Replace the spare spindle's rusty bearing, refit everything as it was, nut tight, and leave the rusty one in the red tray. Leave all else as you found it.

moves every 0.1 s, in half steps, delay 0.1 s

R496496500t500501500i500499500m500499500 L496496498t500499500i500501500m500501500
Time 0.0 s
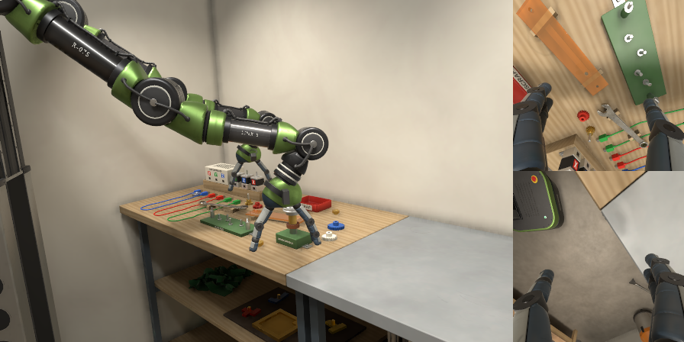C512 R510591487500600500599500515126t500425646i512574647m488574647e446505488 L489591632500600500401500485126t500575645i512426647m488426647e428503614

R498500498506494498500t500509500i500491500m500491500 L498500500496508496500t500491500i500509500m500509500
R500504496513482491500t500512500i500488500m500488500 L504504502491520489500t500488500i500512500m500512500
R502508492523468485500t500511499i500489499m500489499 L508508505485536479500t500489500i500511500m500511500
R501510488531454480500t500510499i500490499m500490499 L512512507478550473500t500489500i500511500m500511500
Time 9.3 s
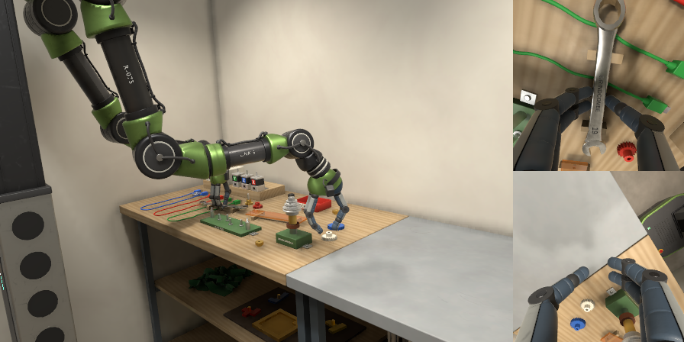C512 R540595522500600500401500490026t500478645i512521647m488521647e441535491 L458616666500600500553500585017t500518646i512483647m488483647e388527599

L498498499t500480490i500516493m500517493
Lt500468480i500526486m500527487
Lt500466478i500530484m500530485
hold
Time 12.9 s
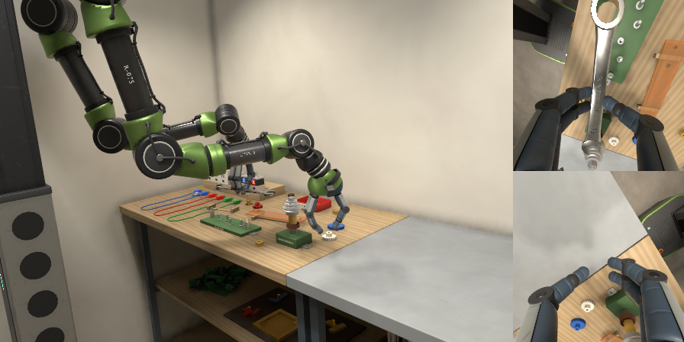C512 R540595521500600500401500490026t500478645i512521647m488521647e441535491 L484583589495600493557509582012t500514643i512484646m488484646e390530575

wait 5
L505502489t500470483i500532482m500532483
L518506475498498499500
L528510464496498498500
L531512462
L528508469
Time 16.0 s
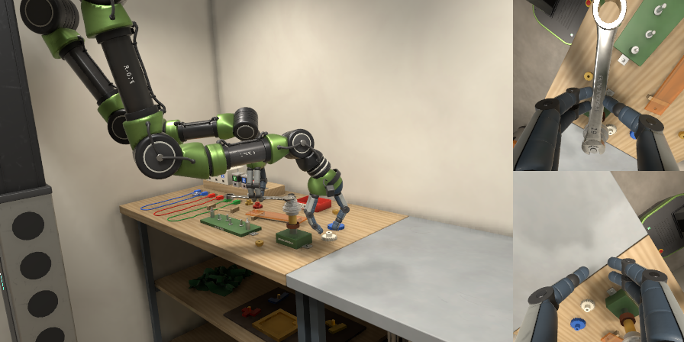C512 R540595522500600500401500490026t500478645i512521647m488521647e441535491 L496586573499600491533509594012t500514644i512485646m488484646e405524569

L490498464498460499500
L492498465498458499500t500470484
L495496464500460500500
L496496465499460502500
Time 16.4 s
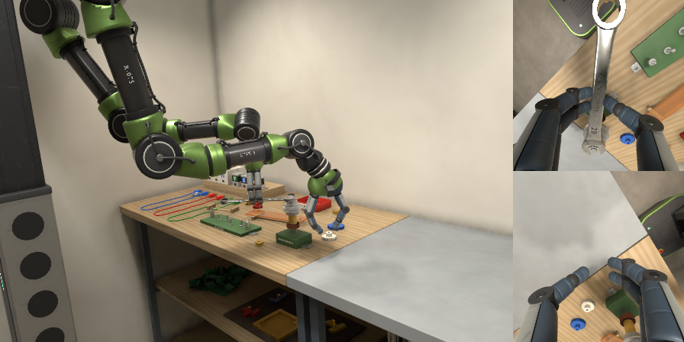C512 R540595521500600500401500490026t500478645i512521647m488521647e441535491 L495586566502600491508509599012t500514644i512485646m488484646e407522566

L500496467499462502500
L501498470499462502500
L501498474500468500500
L499498479500478500500
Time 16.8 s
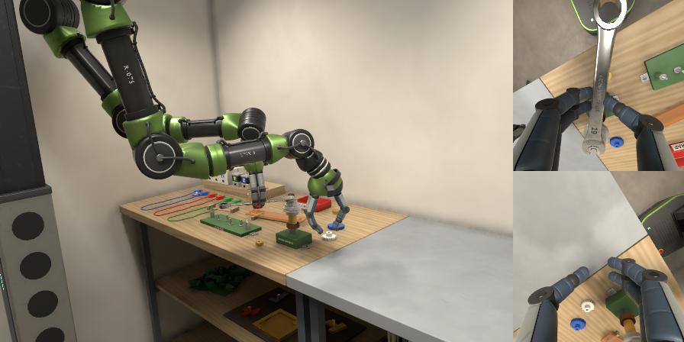C512 R540595521500600500401500490026t500478645i512521647m488521647e441535491 L495586560503600491484509598013t500515644i512485646m488484646e411519563

L491496487
L481498493498500499500
L470498493498504499500
L465498490500506500500
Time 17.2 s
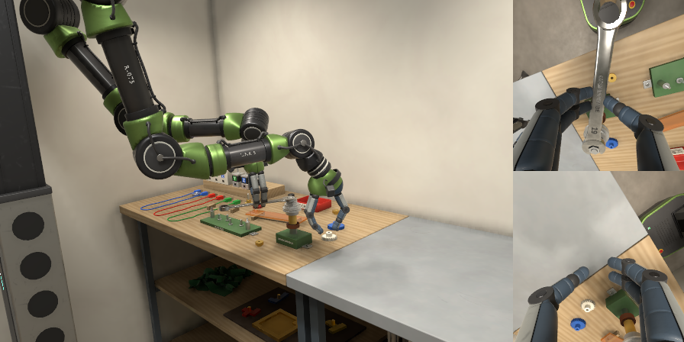C512 R540596521500600500401500490026t500478645i512521647m488521647e441535491 L495586557504600492475509596013t500515644i512485646m488484646e412518562

L464498488
L467496489
L473490505
R497496501 L477480525500502500500
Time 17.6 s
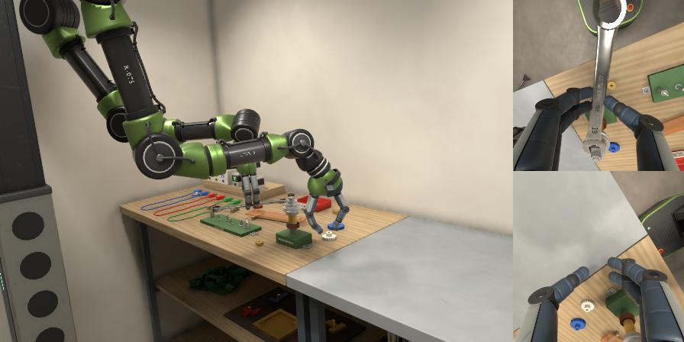C512 R540595521500600500401500490026t500478645i512521647m488521647e441535491 L489586555504600492477509597013t500515644i512485646m488485646e407522562

R497482501 L476470553500504500500
R496464505 L468458573500506500500
R491440514500502500500 L460450590499506502500
R485422528500506500500 L457444597499508502500
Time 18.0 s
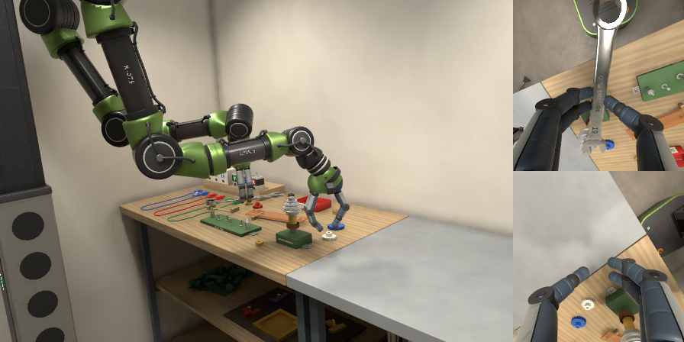C512 R540593522500600500401500490026t500478645i512521647m488521647e441535491 L485581563504600491479509597013t500515644i512485646m488485646e401525565

R474424552500512500500 L456442599500508500500
R464438573500516500500 L455442601502508501500
R457460592500520500500 L456442599502508501500
R452478603500522500500 L456442599502508501500
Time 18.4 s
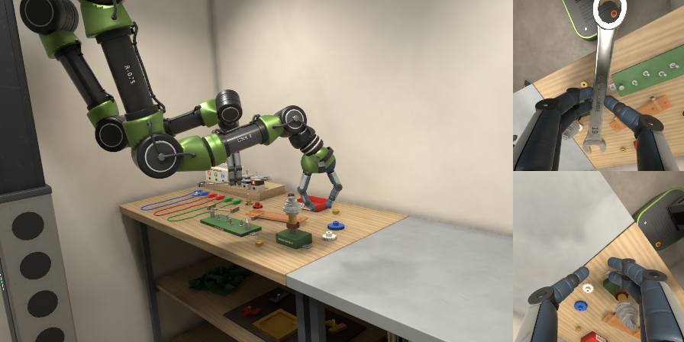C512 R536580530500600500400500496026t500478645i512521647m488521647e440535492 L478571580503600491484510598013t500515645i512485646m488485646e394529572

R449490609500524500500 L455442601502508501500
R449496609500524500500 L455444601501508503500
R452496603500522500500 L458446595
R456496594500520500500 L463450584502506501500
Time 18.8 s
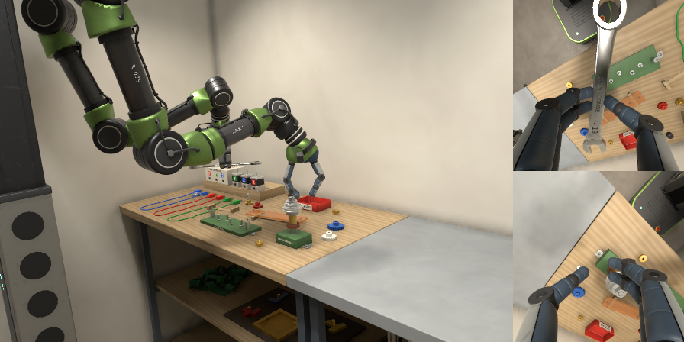C512 R528578548500600500401500510026t500478645i512521647m488521647e442534498 L470561598502600491489509599013t500515645i512485646m488485646e389531576

R466496573502516501500 L470460565
R475498550502510501500 L478472547500504500500
R486498526502506501500 L486484525
hold
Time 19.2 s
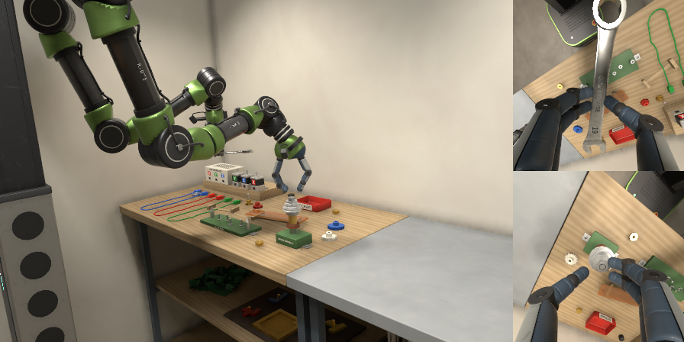C512 R521577563500600500402500521026t500478645i512521647m488521647e444532505 L464554611501600491492509599013t500515645i512485646m488485646e388531580

R497498501 L498496499502500501500
hold
hold
R500504509
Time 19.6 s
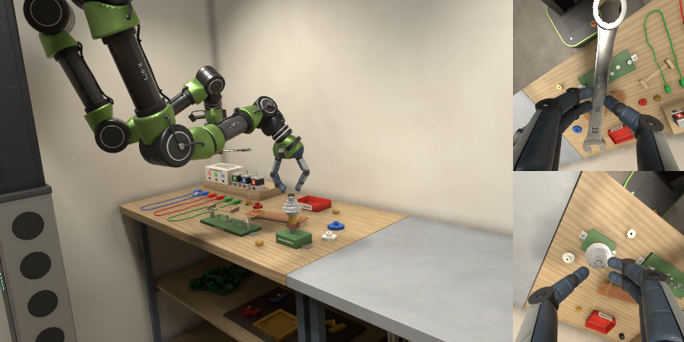C512 R521578564500600500402500522026t500478645i512521647m488521647e444532505 L464553613500600491492509599013t500515645i512485646m488485646e388531580

R503510521
R505518536
R507524543
R504526533
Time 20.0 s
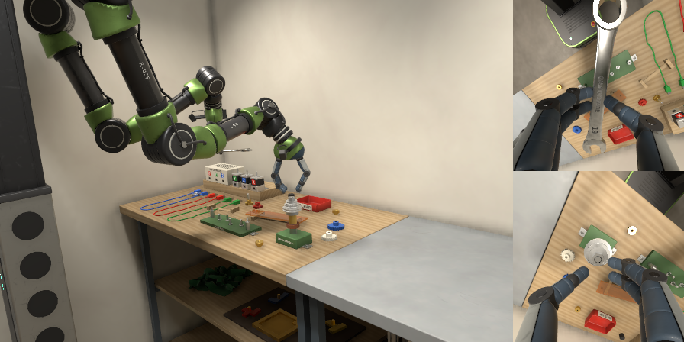C512 R521579568500600500402500522026t500478645i512521647m488521647e446531508 L464553613500600491492509599013t500515645i512485646m488485646e388531580

R503524517498500499500
R512516493
R518506471500500500500
R513500449
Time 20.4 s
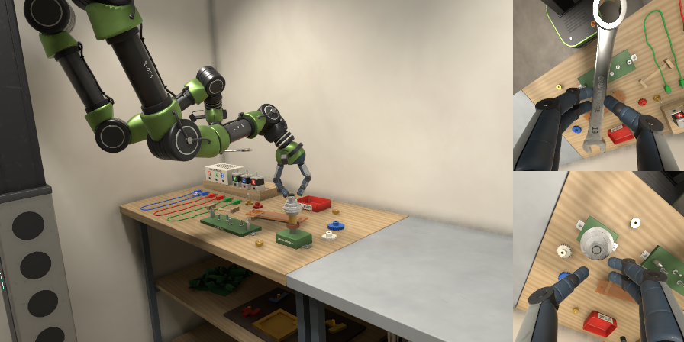C512 R523584572500600499402500522026t500478645i512521647m488521647e448530511 L464553613500600491492509599013t500515645i512485646m488485646e388531580

R499498436
R485500429i500496499
R477500436i500491498
R460502457m500496499
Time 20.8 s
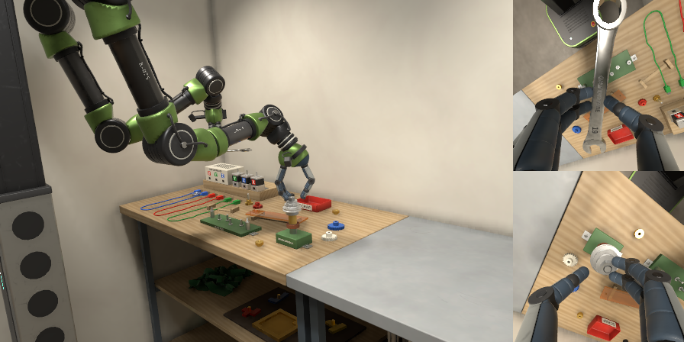C512 R524584563500600500402500522030t500478645i512525647m488525647e445532505 L464553613500600491492509599013t500515645i512485646m488485646e388531580

R453500487i500499500m500493499
R460498523m500497499
R478498547m500499500 L497498501
R497500563
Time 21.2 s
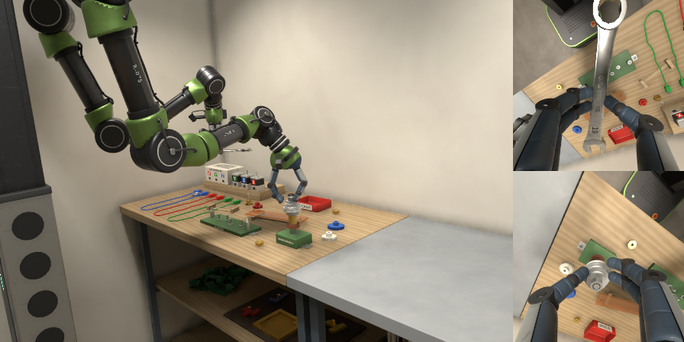C512 R517584559500600500402500522026t500478645i512521646m488521647e440534501 L464553612500600491492509599013t500515645i512485646m488485646e388531580

R513498568
R526498563t500504499
R533500542t500508498
R536498508t500504499
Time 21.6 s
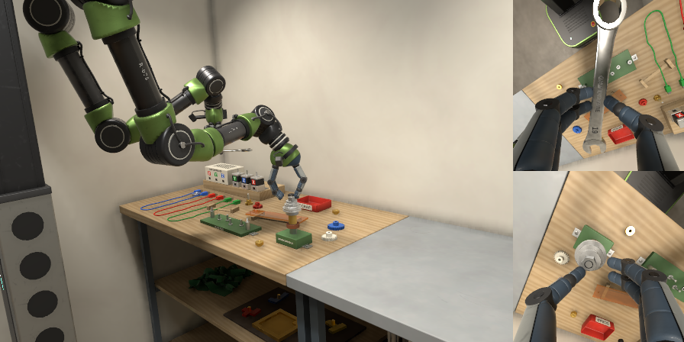C512 R519584569500600499402500522029t500475646i512521647m488521647e445531508 L464553612500600491492509599013t500515645i512485646m488485646e388531580

R532496475t500501500
R516496448
R500498434
R485500429
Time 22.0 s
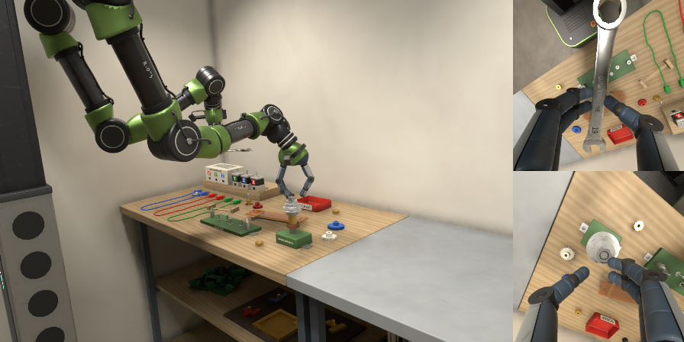C512 R524584569500600500402500522027t500478645i512524647m488521647e448530509 L464553613500600491492509599013t500515645i512485646m488485646e388531581

R477500436i500492498
R462500458
R452500489i500499500m500494498
R460500523
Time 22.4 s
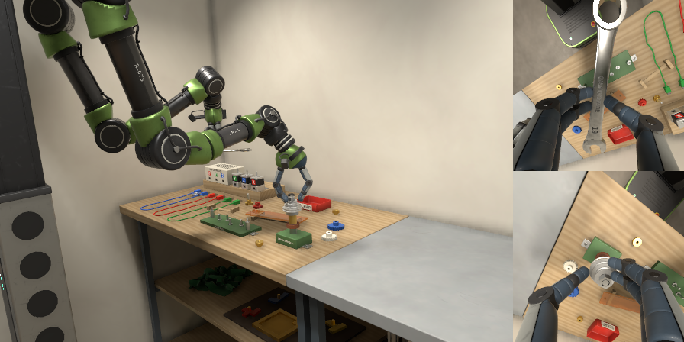C512 R521584558500600500402500522027t500478645i512521646m488523647e442533501 L464553613500600491492509599013t500515645i512485646m488485646e388531580

R478498547m500499500
R499498564
R513498566
R528498564
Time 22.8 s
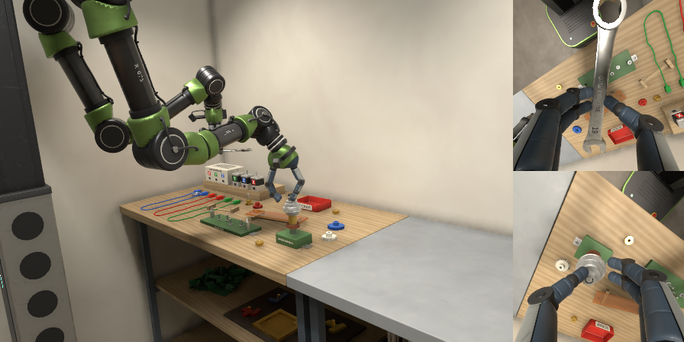C512 R517584563500600499403500522030t500474646i512521647m488521646e442533503 L464553612500600491492509599013t500515645i512485646m488485646e388531580

R533498542t500508499
R536496508t500504499
R531496477t500501500
R516498448
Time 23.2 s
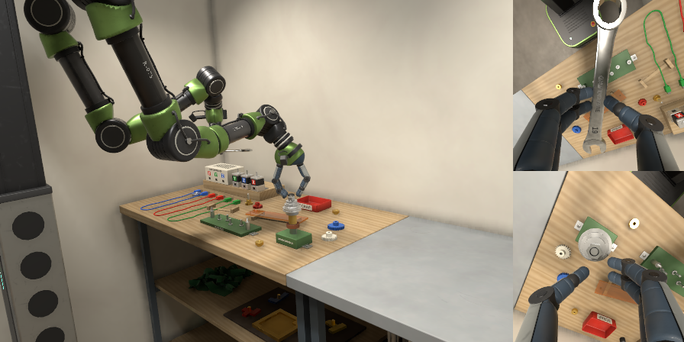C512 R522584572500600499402500522025t500478646i512521647m488521647e448530511 L464553613500600491492509599013t500515645i512485646m488485646e388531581

R500498434t500499500
R485500427
R477498436i500492498
R462500458m500496499
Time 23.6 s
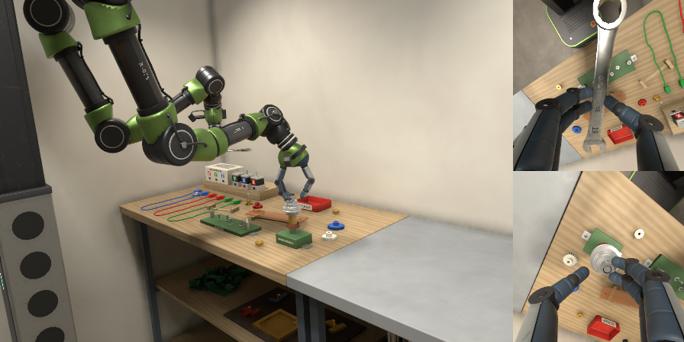C512 R524584563500600500402500522030t500478645i512525648m488525648e445532505 L463553613500600491492509599013t500515645i512485646m488485646e388531581

R452500489i500498500m500493498
R460500523i500500501m500497499
R478498547i500501500m500499500
R497498563
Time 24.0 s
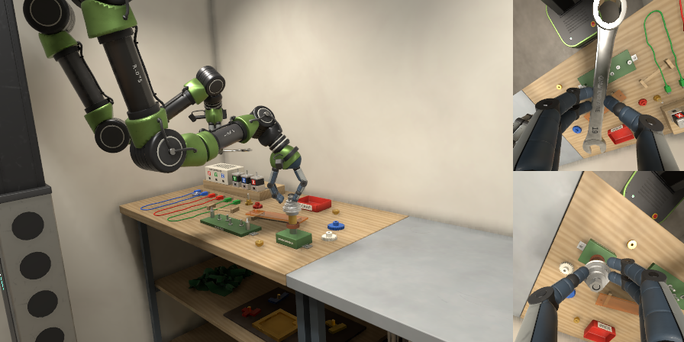C512 R517584559500600500402500522026t500478645i512521647m488520646e440534500 L464553612500600491492509599013t500515645i512485646m488485646e388531580

R513498568m500501500
R526498563
R532500546t500509498
R525498523t500505499
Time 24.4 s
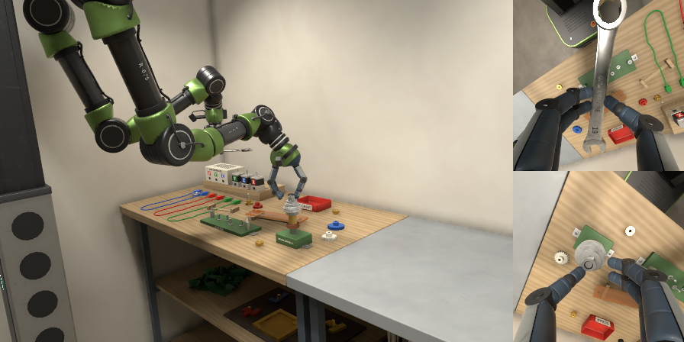C512 R519584569500600500402500522029t500475646i512521646m488521646e445531508 L464553612500600491492509599013t500515645i512485646m488485646e388531580

Rt500501500
hold
hold
hold
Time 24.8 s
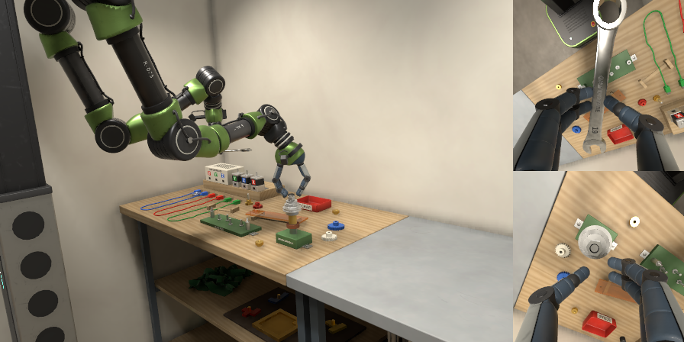C512 R522584573500600500402500522026t500479645i512521646m488521646e448530511 L464553613500600491492509599013t500515645i512485646m488485646e388531581

hold
R500498500
hold
R500498500
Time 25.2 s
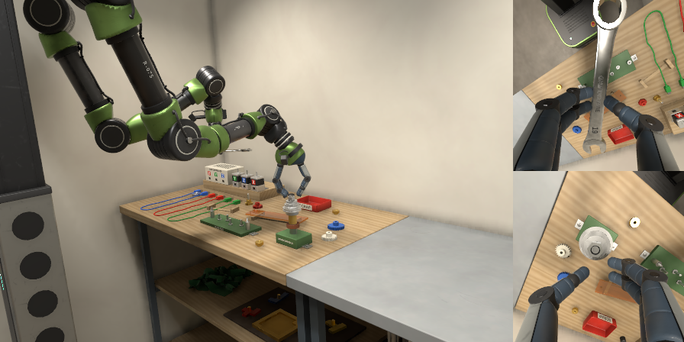C512 R522584572500600500402500522026t500478645i512521646m488521646e448529511 L464553613500600491492509599013t500515645i512485646m488485646e388531580

R500498500
hold
hold
hold
R509498485
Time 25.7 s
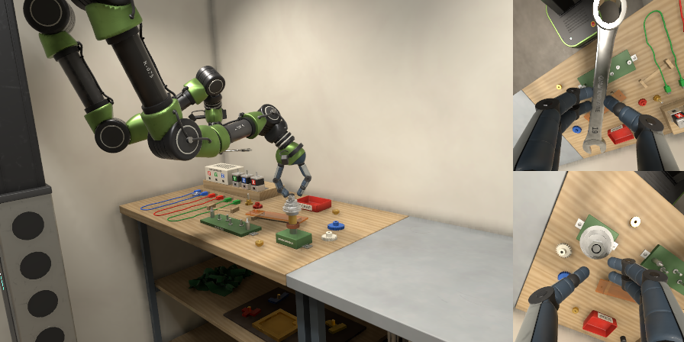C512 R523584573500600500402500522026t500478645i512521646m488521646e448529511 L464553613500600491492509599013t500515645i512485646m488485646e388531580

R517498468
R513498449
R499498436
R485500429i500496499
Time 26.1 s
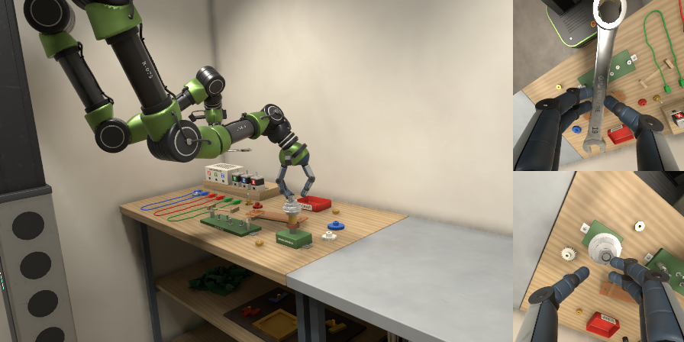C512 R525584568500600500402500522029t500478645i512528648m488521646e448530509 L464553613500600491492509599013t500515645i512485646m488485646e388531580

R475500435i500490498
R462500458i500492499m500496499
R453498487i500498500m500492499
R460498523m500496499
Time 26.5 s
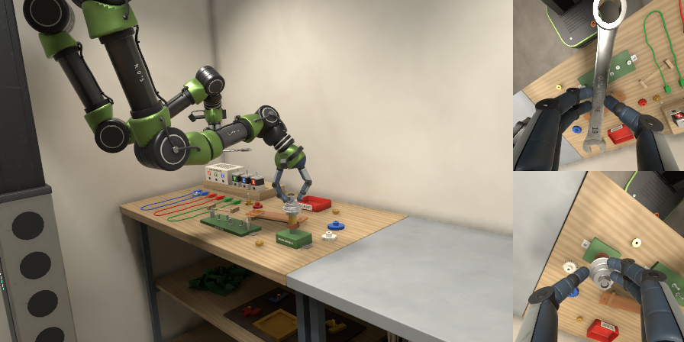C512 R520584558500600500402500522026t500478645i512520646m488523647e442533502 L464553613500600491492509599013t500515645i512485646m488485646e388531581

R478498547i500501500m500499500
R499500564i500501500
R513498568
R526498563
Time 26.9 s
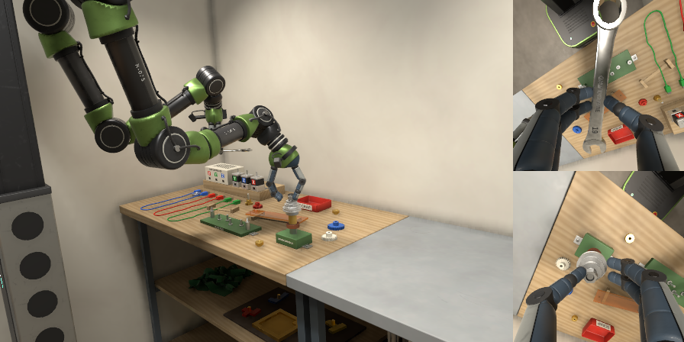C512 R518584565500600499403500522032t500472647i512520646m488520646e442533504 L464553612500600491492509599013t500515645i512485646m488485646e388531580

R534498540t500507498
R537498506t500503499
R532498475t500501500
R516498448
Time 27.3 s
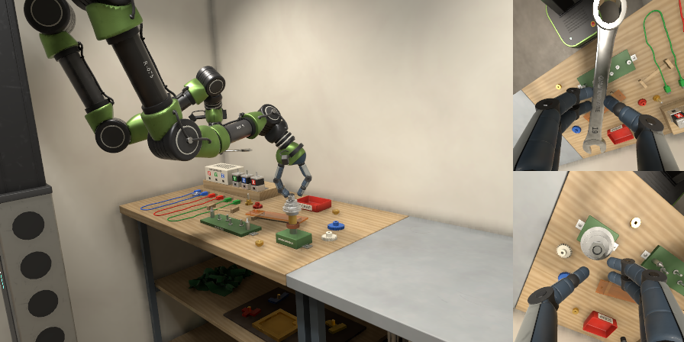C512 R523584572500600499402500522025t500478645i512521646m488520646e448530511 L464553613500600491492509599013t500515645i512485646m488485646e388531581

R500498434 Lt500469482i500530483m500531482
R485498429
R477498436i500491498
R462500458i500493499
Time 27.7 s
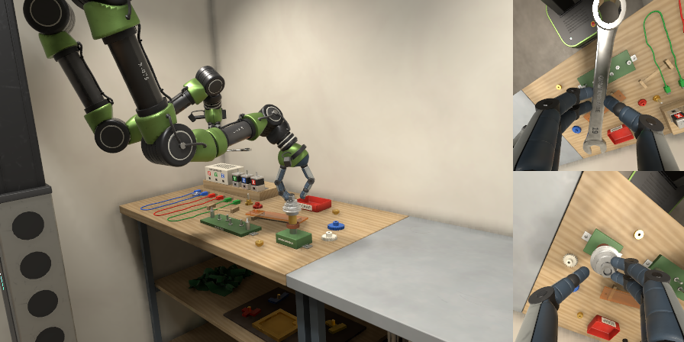C512 R523584562500600500402500522030t500478645i512524647m488527648e445532505 L463553613500600491492509599013t500515644i512485646m488485646e388531581

R453500487i500498500m500493498
R461500522
R478498547i500501500m500499500
R497498563
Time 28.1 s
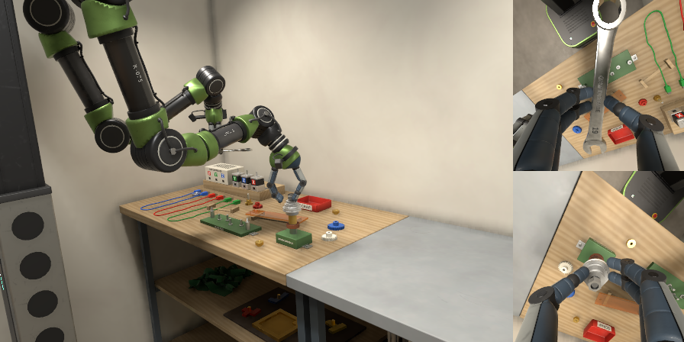C512 R517584560500600500402500522025t500478645i512520646m488520646e440534501 L464553612500600491492509599013t500515645i512486646m488485646e388531580

R513498568
R526498563
R533500542t500507498
R537498506t500503499
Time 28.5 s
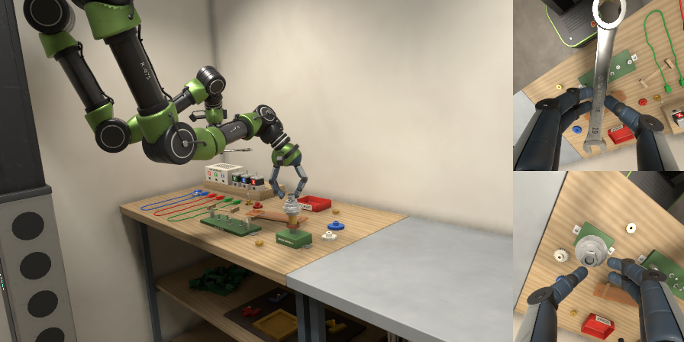C512 R520584571500600499402500522027t500477646i512521646m488521646e445531508 L464553613500600491492509599013t500515645i512486646m488485646e388531580

R532496475t500501500
R516496448
R500498434t500499500
R485500427
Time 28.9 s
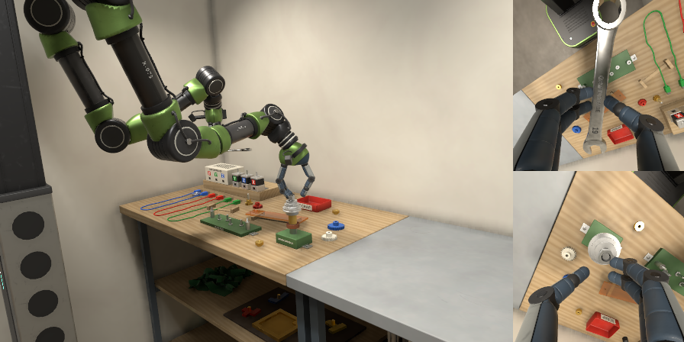C512 R525584568500600500402500522028t500478645i512527648m488521646e448530509 L464553613500600491492509599013t500515645i512486646m488485646e388531581

R477500436i500491498
R462500458i500493499
R452498489i500498500m500493498
R460498523
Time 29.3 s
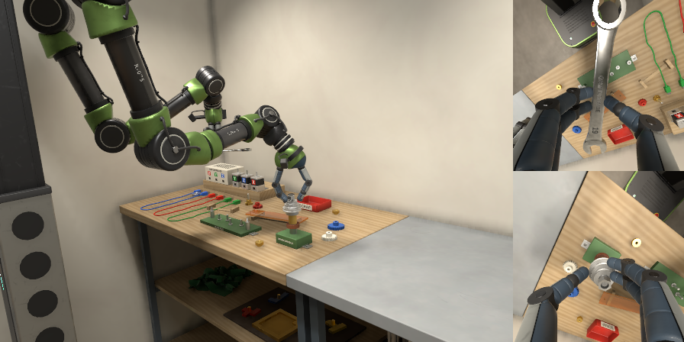C512 R520584558500600500402500522026t500478645i512520646m488522647e442533502 L464553613500600491492509599013t500515645i512486646m488485646e388531580

R478498547i500501500m500499500
R499500564
R513498566
R526498563t500505499
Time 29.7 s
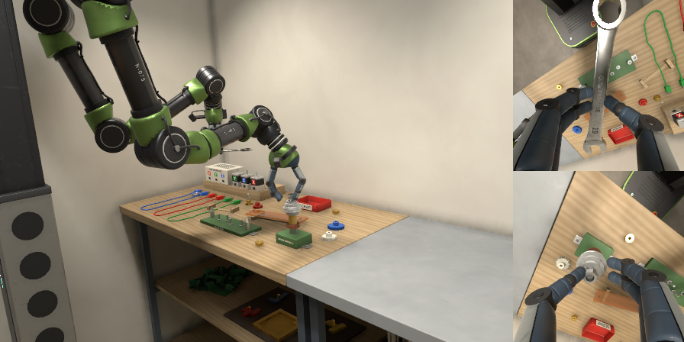C512 R518584565500600499403500522032t500471646i512520646m488521647e442533504 L464553612500600491492509599013t500515645i512486646m488485646e388531580

R533498538t500508499
R537498506t500503500
R532498475
R517498449t500499500
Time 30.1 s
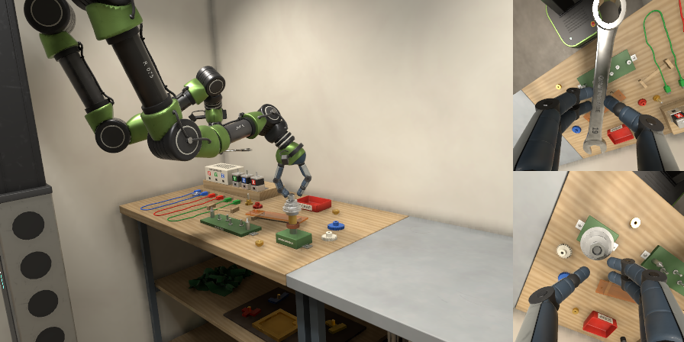C512 R523584572500600499402500522025t500479645i512521646m488521647e448530511 L464553613500600491492509599013t500515645i512486646m488485646e388531581

R500498434
R486498430
R479500437i500491498
R473500454
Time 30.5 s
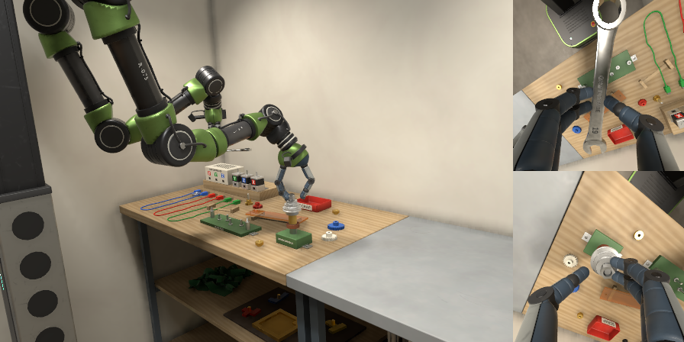C512 R523584561500600500402500522030t500478645i512523647m488527648e445532505 L463553613500600491492509599013t500515645i512486646m488485646e388531580

R472500476i500499500m500493498
R477498492m500497499
Rm500499500
hold
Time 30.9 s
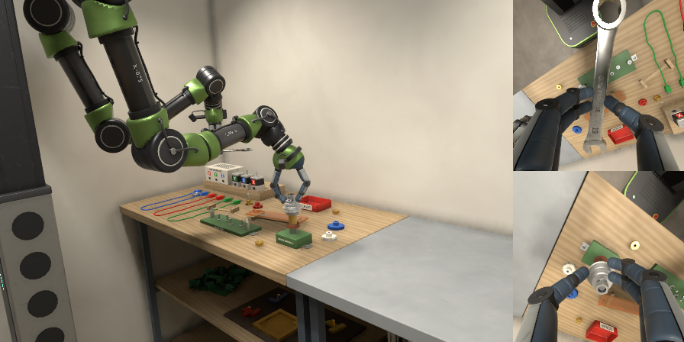C512 R520584557500600500402500522026t500478645i512521646m488521646e441534500 L464553612500600491492509599013t500515645i512486646m488485646e388531581

hold
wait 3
R496500498
hold
hold
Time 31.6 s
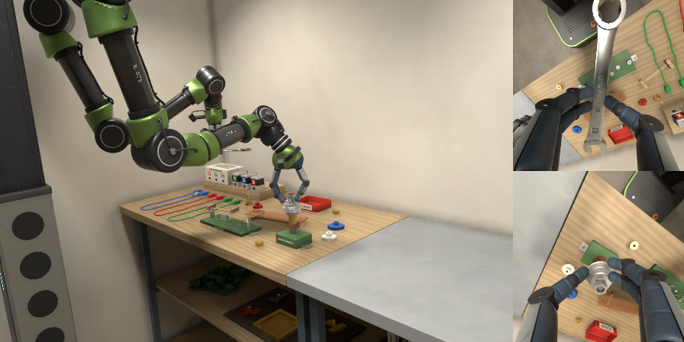C512 R519584557500600500402500522026t500478645i512521646m488521647e440534500 L464553613500600491492509599013t500515645i512486646m488485646e388531580

hold
R498498508500510500500t500498500i500502500m500503500
R502498519500520500500
R505498527500528500500
R508496530501532498500
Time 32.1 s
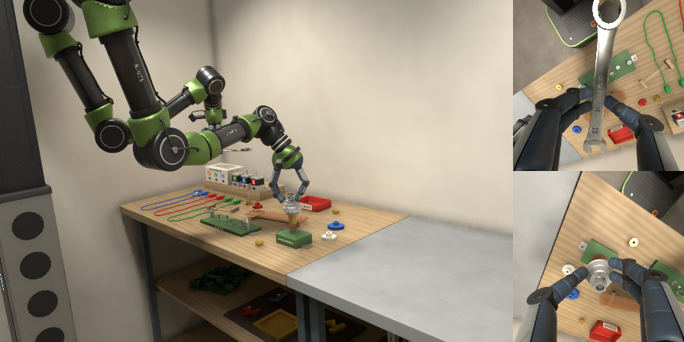C512 R519584559500600500404500529029t500476645i512522647m488523647e441533502 L464553613500600491492509599013t500515645i512486646m488485646e388531580

R506498529500530500500
R506496525500526500500
R504496515500518500500
R499498506
